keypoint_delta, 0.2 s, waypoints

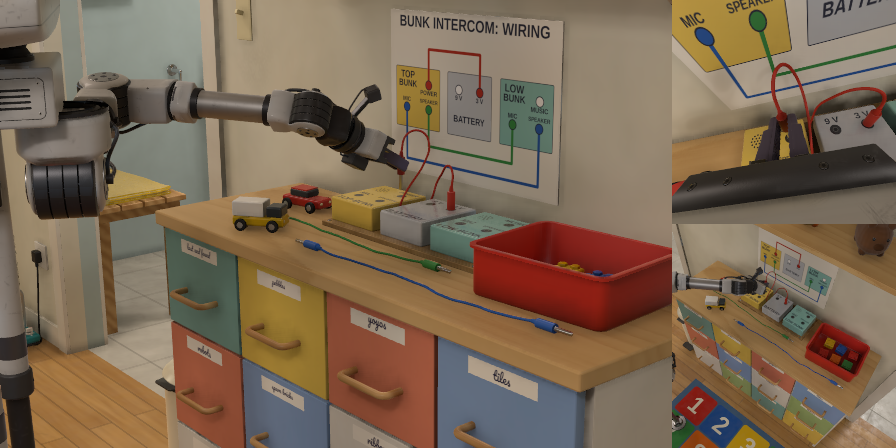R 103 430 1991, 68 51 53, 61 0 -79, 12. Camera 548, -1 26 96, 100 2 0

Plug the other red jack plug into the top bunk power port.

R500508500509494492494495511
